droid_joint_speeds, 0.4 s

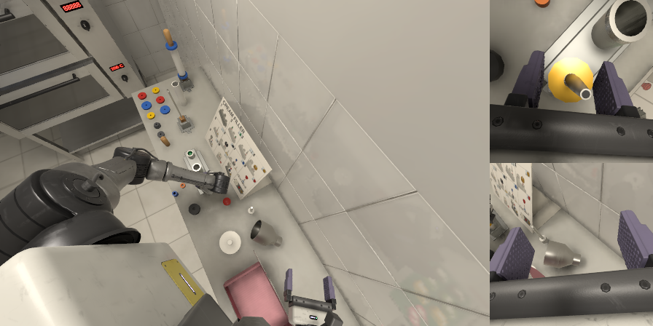R joints -46 -6 6 140 59 -49 115, 250 -155 394, 77 54 -35, 57 -82 0, 94. L joints 8 38 -63 84 15 -94 -18, 241 364 104, -20 61 -77, 95 32 0, 55. Torso joints 677. Base. Head 45 69. Camera 200 39 1011, 26 26 -93, 71 -71 0

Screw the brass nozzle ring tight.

[0.00, 0.00, 0.00, 0.00, 0.00, 0.00, 0.00, 0.00, 0.02, 0.05, -0.16, 0.08, -0.17, 0.07, -0.13, 0.55, 0.000, 0.000, 0.000, 0.000, 0.00, 0.00]
